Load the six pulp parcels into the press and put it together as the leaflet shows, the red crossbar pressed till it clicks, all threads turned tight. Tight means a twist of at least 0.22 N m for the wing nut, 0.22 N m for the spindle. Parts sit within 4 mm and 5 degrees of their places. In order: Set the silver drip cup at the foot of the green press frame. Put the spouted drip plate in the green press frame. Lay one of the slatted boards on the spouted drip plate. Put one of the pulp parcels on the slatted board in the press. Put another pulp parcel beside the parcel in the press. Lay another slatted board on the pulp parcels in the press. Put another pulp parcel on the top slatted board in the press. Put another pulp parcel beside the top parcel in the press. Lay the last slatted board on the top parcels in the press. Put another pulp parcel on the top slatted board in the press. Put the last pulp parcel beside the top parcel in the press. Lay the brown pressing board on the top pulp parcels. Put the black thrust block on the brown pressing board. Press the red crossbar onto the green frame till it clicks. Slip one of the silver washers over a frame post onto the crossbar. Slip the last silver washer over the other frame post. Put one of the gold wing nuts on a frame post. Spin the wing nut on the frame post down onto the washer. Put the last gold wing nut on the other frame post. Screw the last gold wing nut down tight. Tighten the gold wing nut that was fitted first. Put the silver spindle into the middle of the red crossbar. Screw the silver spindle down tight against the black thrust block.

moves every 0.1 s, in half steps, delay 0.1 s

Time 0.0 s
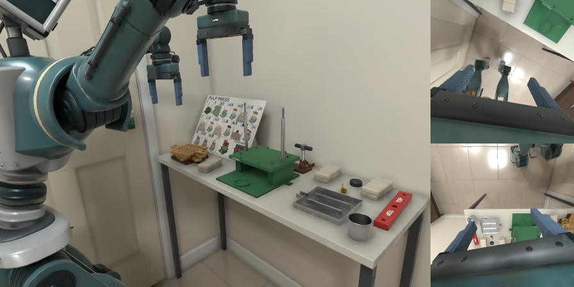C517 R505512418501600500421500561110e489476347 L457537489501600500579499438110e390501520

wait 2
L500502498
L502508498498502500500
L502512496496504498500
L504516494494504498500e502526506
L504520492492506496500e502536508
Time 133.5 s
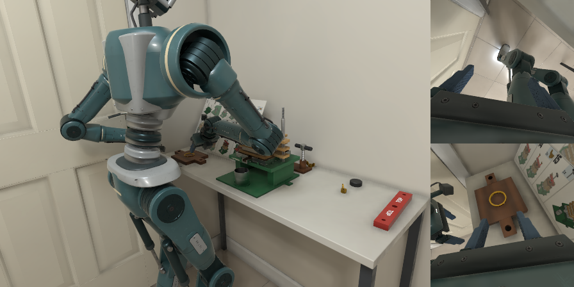C517 R475602555463567565587500550058e535564456 L425635540504599491583492445110e363556507

R504544504
R504552504500502500500
R504546504500502500500
R502538502
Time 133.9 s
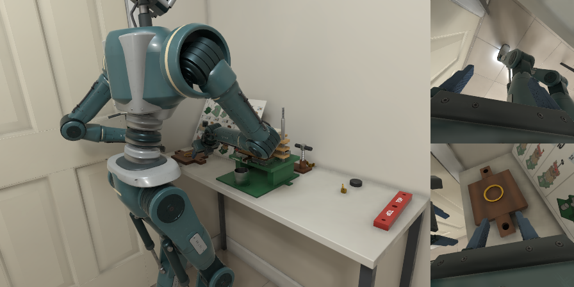C517 R476610556464567565588500548054e533566455 L425635540504599491583492445110e363556507

R500532500e494502502
R500520498
hold
hold
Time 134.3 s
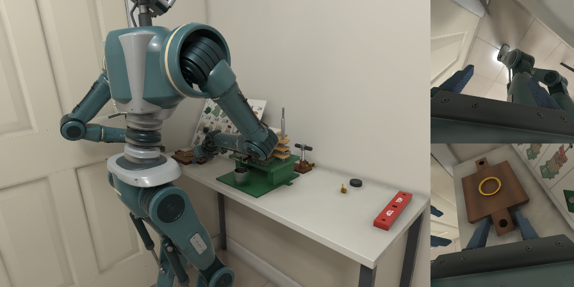C517 R476616556464567565588500548054e531567455 L425635540504599491583492444110e363556507

R500500500500500500460
R500500500500500500460
R500500500500500500460
R500498500500500500460
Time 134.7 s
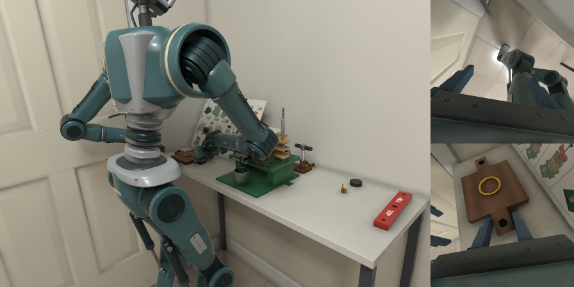C517 R476616556464567565588500548038e531567455 L425635540504599491583492444110e363556507

hold
hold
hold
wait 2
R498472500
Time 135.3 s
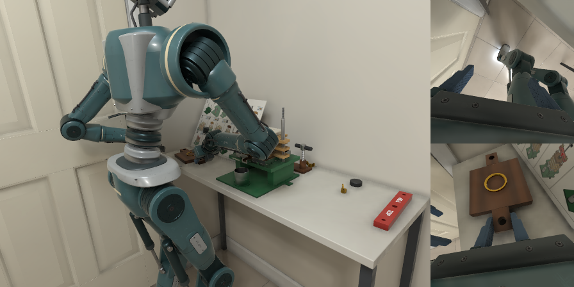C517 R476616556464567565588500548034e531567455 L425635540504599490583492445110e363556507

R498442498
R498414494
R496398488502498500500e532476505
R494390486502496502500
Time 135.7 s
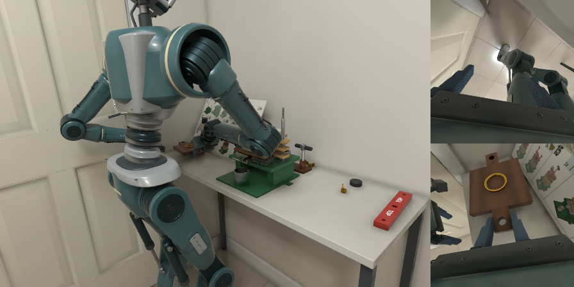C517 R476602555465567565588500548034e534565455 L425635540504599490583492445110e363556507

R492392484500496502500
R492390486
R494390486502496500500
R494388486
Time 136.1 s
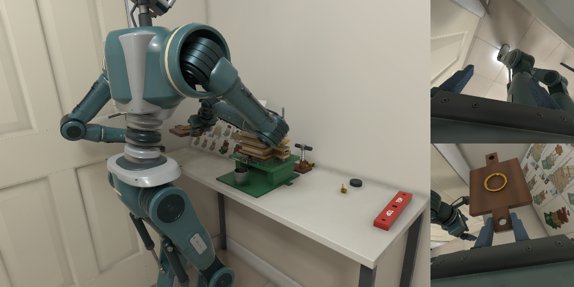C517 R474576551463568563586500551034e541557460 L425635540504599490583492445110e363556507

R496390484502496502500
R503394478
R515396470502496502500e532450515
R529402459e540450497
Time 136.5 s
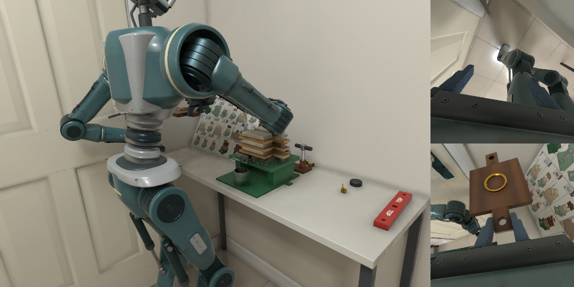C517 R474556546461567563585500553034e545551465 L425635540504599490583492445110e363556507

R543416451502496502500e545456475
R556434442500496502500
R568450436500496500500
R578470432502496500500
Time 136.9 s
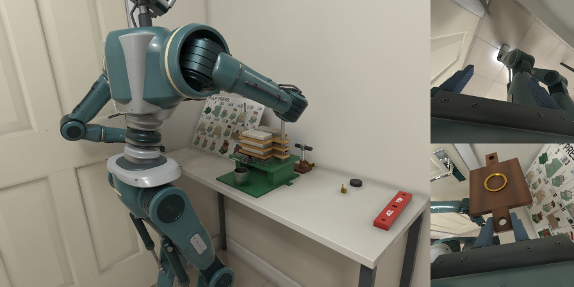C517 R486538533459568561583500556034e557539456 L425635540504599490583492445110e363557507

R584486430502496502500
R586498430
R588504432500498502500
R588508432
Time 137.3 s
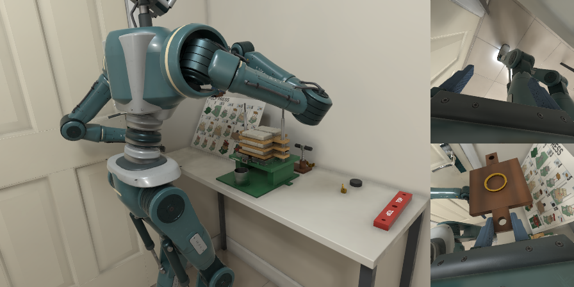C517 R501536519457567560581500558034e562537437 L425635540504599490583492445110e363557507

R588508432502498500500
R588508430502498500500
R588508432500498502500
R590508431
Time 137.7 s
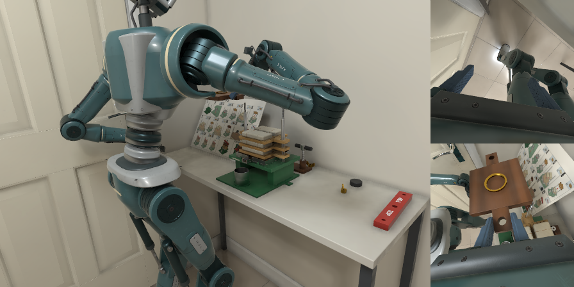C517 R519537504455567559580500561034e560533408 L425635540504599490583492445110e363557507

R590508431500500500500
R586508432502498500500
R584508434
R570508446
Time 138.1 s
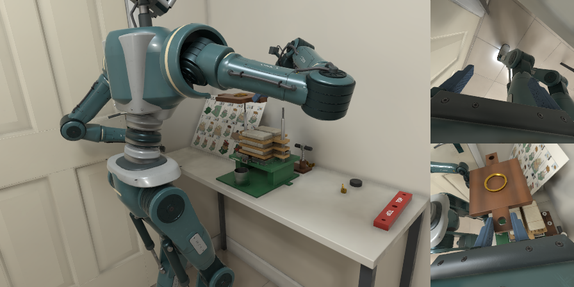C517 R537539490454567558578500562034e553523388 L425635540504599490583492445110e363557507

R553506461500500500500
R529504479
hold
R502500500
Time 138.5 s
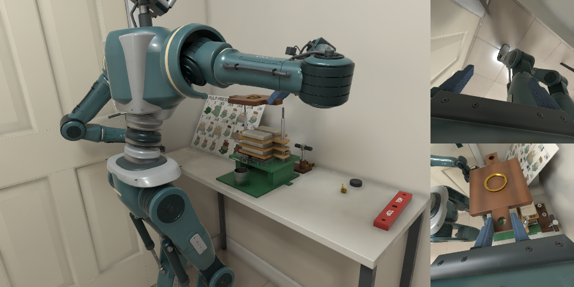C517 R546540482454567558578500563034e549515380 L425635540504599490583492445110e363557507

hold
hold
R500498500502500502500
R508498508
R521502523
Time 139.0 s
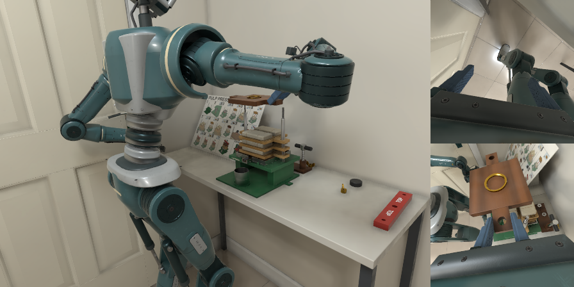C517 R547540483454567558578500563034e549516381 L425635540504599491583492444110e363557507

R531502537
R537502541
R531504535500498500500
R521512525
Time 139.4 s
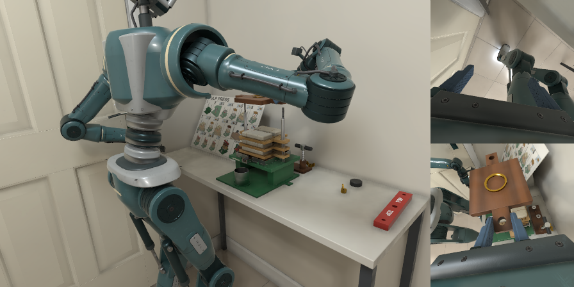C517 R554540490453567558578500563034e554524389 L425635540504599491583492445110e363557507

R512520514
R506526506
R502530502
R500532500
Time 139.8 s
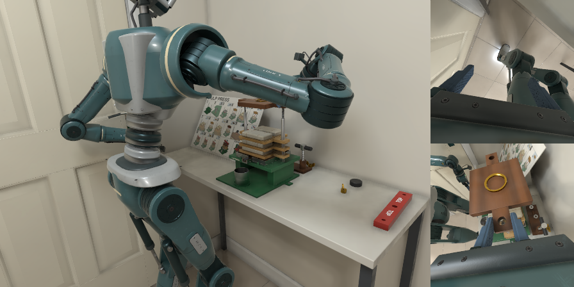C517 R556546493453567557577500563034e555529394 L425635540504599490583492445110e363557507

R498526498
R498512498
hold
hold
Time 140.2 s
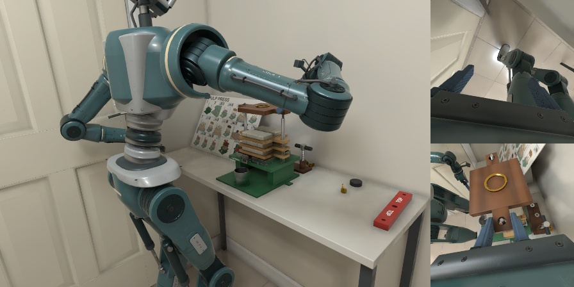C517 R556550492453567557577500563034e554529393 L425635540504599490583492445110e363557507

hold
R500514500502500502500
R500530502
R500540502
R498544502502500500500
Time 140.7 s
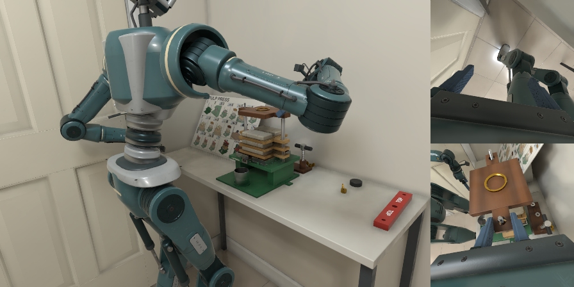C517 R556554493453567558578500563034e554530393 L425635540504599491583492445110e363557507

R498550500
R498556500
R498548500
R498536498
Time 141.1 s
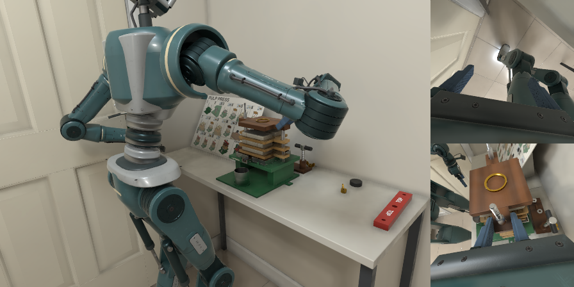C517 R556565493453567558578500563034e552533392 L425635540504599491583492444110e363557507

R500518500
R500506500
hold
hold
R500500500500500500512
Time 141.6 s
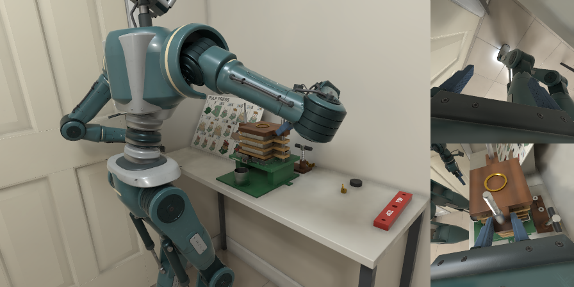C517 R556569493453567558578499563034e551535392 L425635540504599491583492445110e363557507

hold
hold
hold
R506490492
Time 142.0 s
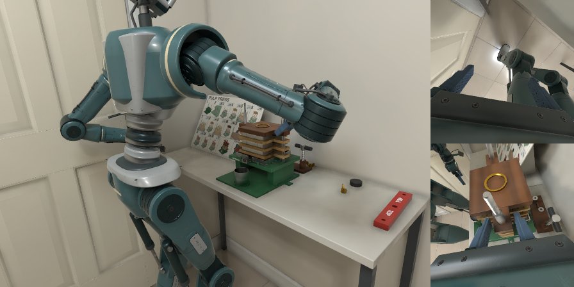C517 R556569493454567558578499563046e551535392 L425635540504599491583492445110e363557507

R519470477
R537462463496494498516
R555466456492488494500
R565492460488478488500
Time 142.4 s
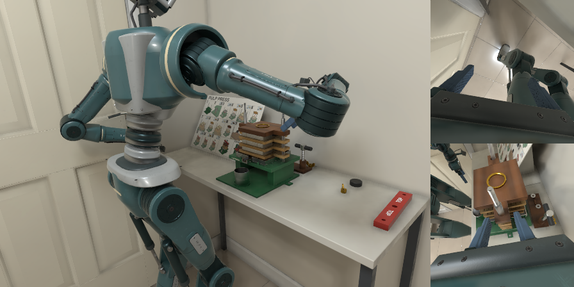C517 R561563487453569555576499565051e552532390 L425635540504599491583492445110e363557507

R567530474483466481500
R566558486479460477500
R568566490479460475500
R568564488481460471500
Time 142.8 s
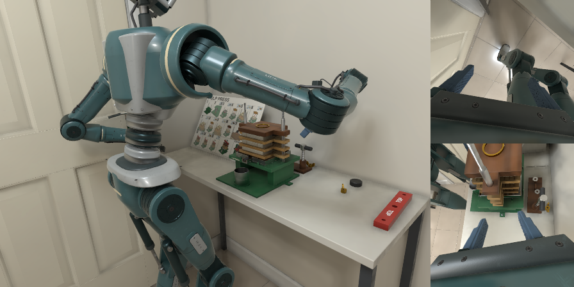C517 R576570482452581535558499582062e557533401 L425635540504599490583492445110e363557507

R572564488485458470500
R572564490487458470500
R574564492489458468500
R574562492491460466500
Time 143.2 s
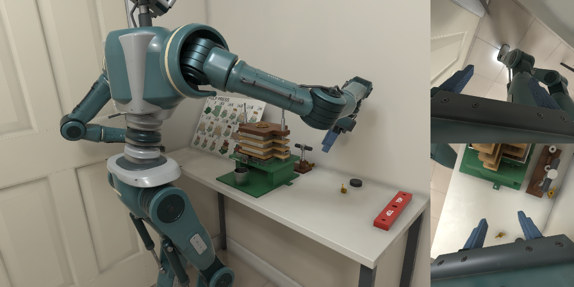C517 R591583479463592512531499595062e561535415 L425635540504599491583492445110e363557507

R576562492493460466500
R576562494495460466500
R576562496499458466500
R566554498501462470500
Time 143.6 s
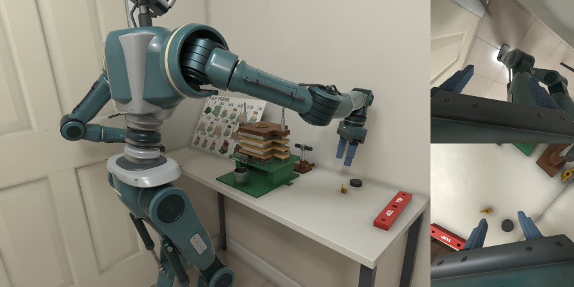C517 R607596478485599501502500600062e563535424 L425635540504599491583492445110e363557507

R552542497501472476500
R534526501502482484500
R516512500502492492500
hold
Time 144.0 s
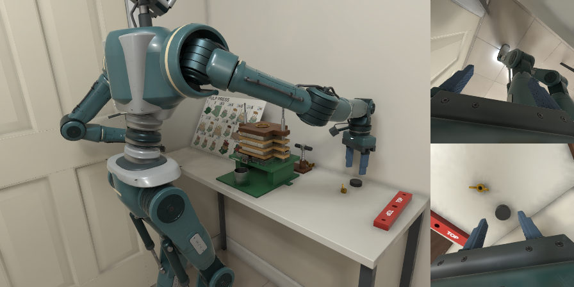C517 R617604477499600500484500599062e562536428 L425635540504599491583492445110e363557507

hold
hold
R502518502500500500496
R506534502
R504542502
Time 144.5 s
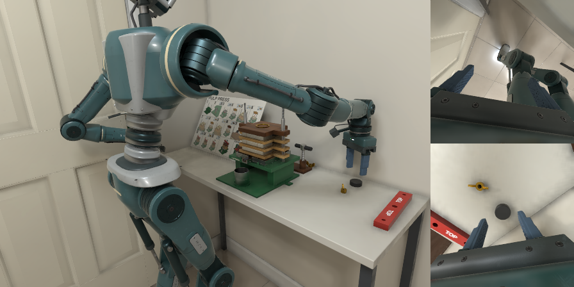C517 R618605477500600500484500599061e562537428 L425635540504599491583492445110e363557507

R504538500
R502536500
R502530500
R500516500
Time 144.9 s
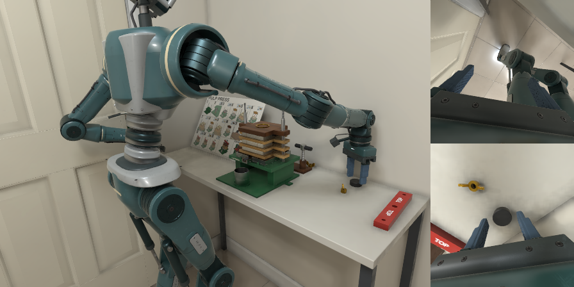C517 R618614477499600500484500599058e561539433 L425635540504599491583492444110e363557507

R500504500
R500500500
R500500500500500500496
hold
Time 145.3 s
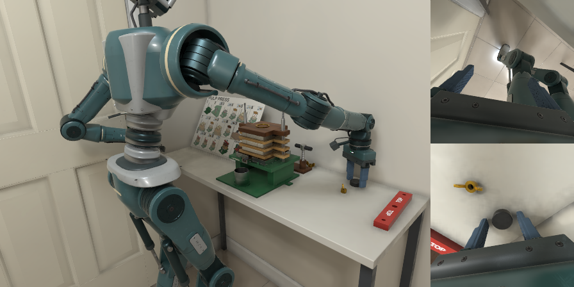C517 R618616477500600500484500599058e561540434 L425635540504599491583492445110e363557507

R500500500500500500496
R500500500500500500496
R500500500500500500496
R500500500500500500496
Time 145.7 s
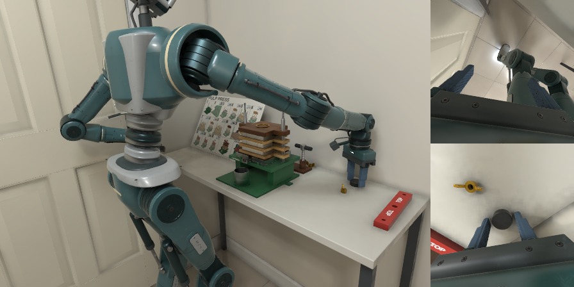C517 R618616477500600500484500599050e561540434 L425635540504599491583492445110e363557507

R500500500500500500496
R500500500500500500496
R500500500500500500496
R500500500500500500496
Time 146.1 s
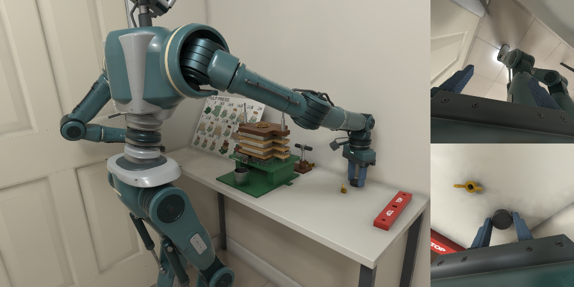C517 R618616477500600500484500599040e561540434 L425635540504599491583492445110e363557507

R500500500500500500496
hold
R500500500500500500496
R500500500500500500505
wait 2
R496472502500498500500
R488444506500494500500
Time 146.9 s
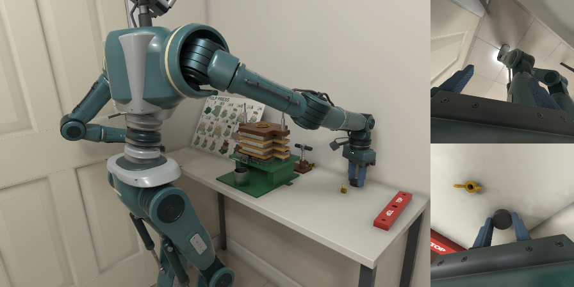C517 R618616477500600500484500599038e561540434 L425635540504599491583492445110e363557507

R468426515500480500500
R445424524500468500500
R431422528500462500500
R427424530500458502500
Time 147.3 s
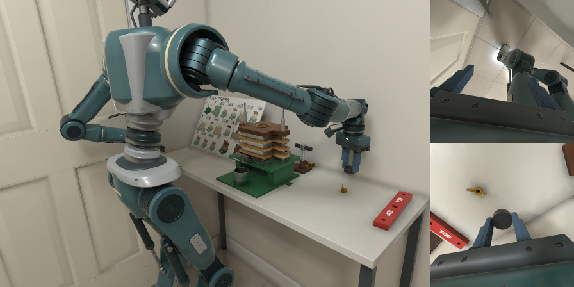C517 R612602481501600500470500595038e562536425 L425635540504599490583492445110e363557507

R425424532500456502500
R425426534500458502500
R425422534500458502500
R423424534500456502500
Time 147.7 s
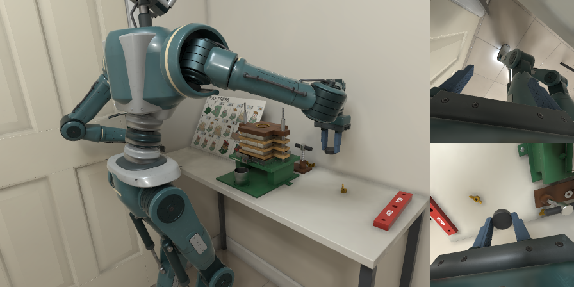C517 R596585487501600500442500582038e563531419 L425635540504599490583492445110e363557507

R423426534500456502500
R421430534500456502500
R419432536500456502500e511472524
R417438536500456502500e515454530
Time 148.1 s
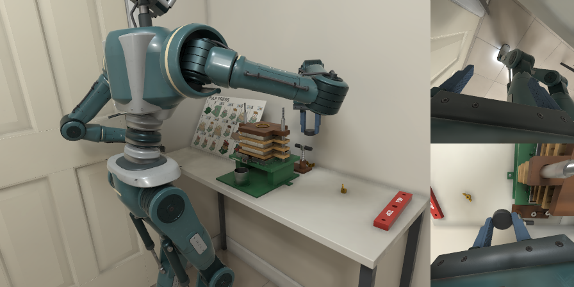C517 R579569494500600500419500559038e565527421 L425635540504599491583492445110e363557507

R411444537500454502500e517442534
R407452539500454500500e513448544
R407464539500456500500e509460548
R407476537500458502500
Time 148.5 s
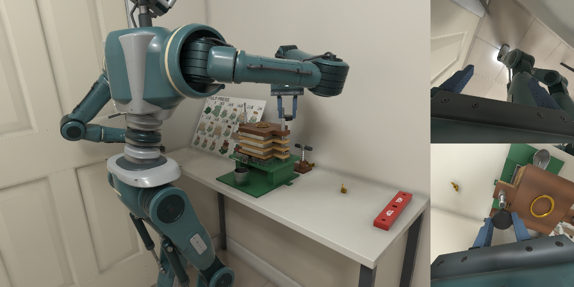C517 R560557502501600500404501528038e568517429 L425635540504599490583492445110e363557507

R423488530500466502500
R443494522500476502500e497492540
R470500511500488502500e499486518
Re500492506
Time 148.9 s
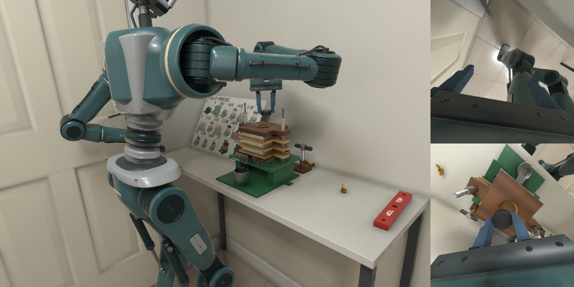C517 R542554509500600500400500502038e568512440 L425635540504599491583492445110e363556507

hold
hold
R498518502
R496538502500500498500
